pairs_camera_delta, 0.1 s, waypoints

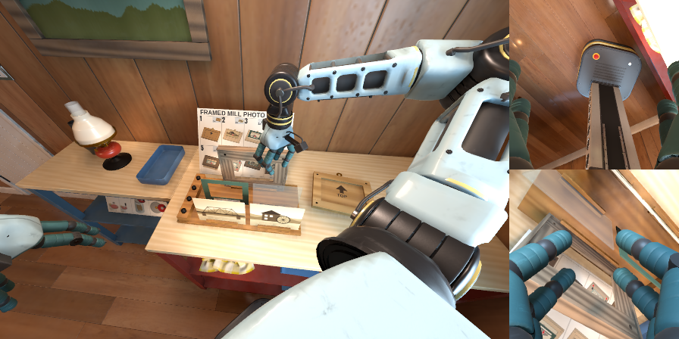R 57 -18 501, 0 69 72, -81 43 -41, 33, tips 19 -25 131, 19 25 131, -19 25 131, -19 -25 131. L -373 175 318, 0 69 72, 66 -54 52, 112, tips 19 66 131, 19 -66 131, -19 -66 131, -19 66 131. Base. Head -36 46. Camera 619, 0 -69 -73

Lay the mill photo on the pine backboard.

R: position x=+2 y=+33 z=+8 rotation rx=-0.8 ry=-5.6 rz=-5.2 grip=+1 thumb thumb_x=+0 thumb_y=-1 thumb_z=+0 index index_x=+0 index_y=+0 index_z=+0 middle middle_x=+0 middle_y=+0 middle_z=+0 ring ring_x=+0 ring_y=+0 ring_z=+0 | L: position x=+0 y=+0 z=-1 rotation rx=+0.0 ry=+0.4 rz=+0.6 | base forward=+0 left=+0 turn_left=+0.0 | head pan=+0.2 tilt=+0.0
